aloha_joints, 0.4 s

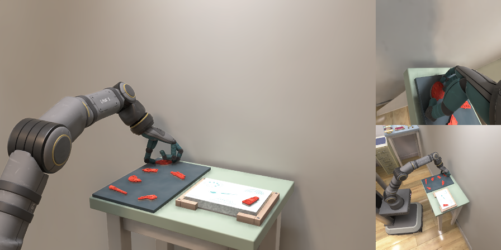R joints -19 32 13 60 -42 76 72, 578 162 6, 0 0 -100, 80 -60 0, 27, tips 13 12 90, 13 67 91, 5 36 63. Torso joints 241. Base. Camera -47 -595 378, 66 70 -26, 73 -69 -1
[-0.336, 0.560, 0.221, 1.042, -0.727, 1.318, 1.257, 0.34, 0.013, 0.012, 0.090, 0.013, 0.067, 0.091, 0.005, 0.036, 0.063, 0.241, 0.000, 0.000, 0.000]

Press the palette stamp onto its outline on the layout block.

[-0.336, 0.560, 0.220, 1.044, -0.728, 1.317, 1.258, 0.15, 0.013, 0.016, 0.091, 0.013, 0.064, 0.091, 0.005, 0.036, 0.060, 0.241, 0.000, 0.000, 0.000]
